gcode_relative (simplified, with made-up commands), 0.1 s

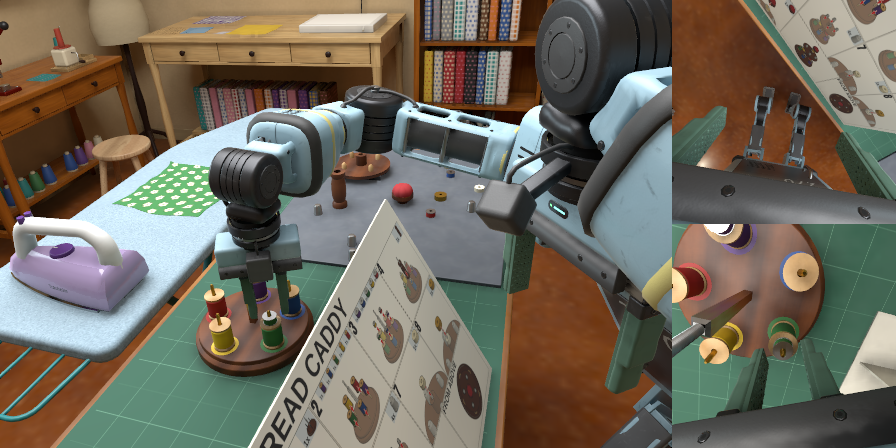R 542 -311 96, 0 0 -100, -98 20 0, 34. L 362 53 299, 0 0 -100, 0 -100 0, 110. Base. Camera 618 301 592, -25 -82 -52, -94 33 -7

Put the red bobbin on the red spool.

T1 G91 G1 X-12.2 Y-7.8 Z8.0 A0.0 B0.0 C0.0 S38.0
